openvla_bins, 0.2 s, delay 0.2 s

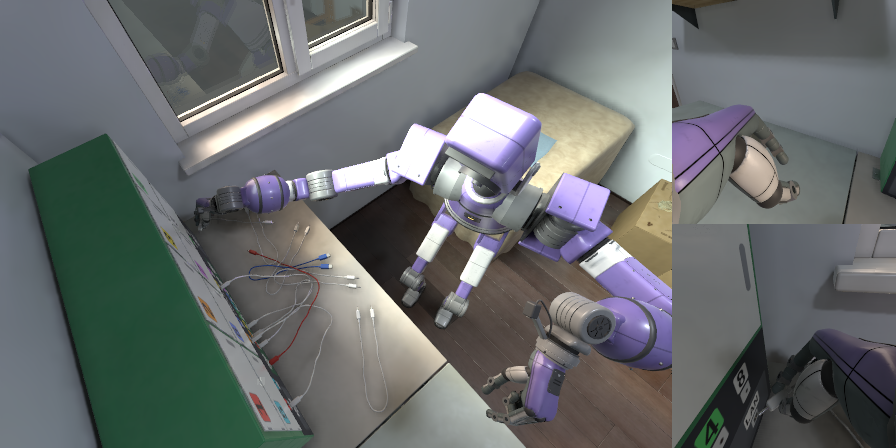R -462 0 1096, -41 73 55, -56 -68 48, 0, tips 6 39 123, 22 54 126, 7 45 63, -10 43 56. L 290 332 600, -54 53 65, 11 -73 68, 13, tips 15 -27 124, 15 -67 125, 6 -44 74, -10 -40 66. Base. Camera 1006, -7 -54 -84

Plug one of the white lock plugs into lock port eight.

128 128 128 128 128 128 0 128 128 128 128 128 128 128 128 128 128 128 128 128 128 128 128 128 128 35 128 128 128 128 128 128 128 128 128 128 128 128 128 128 128
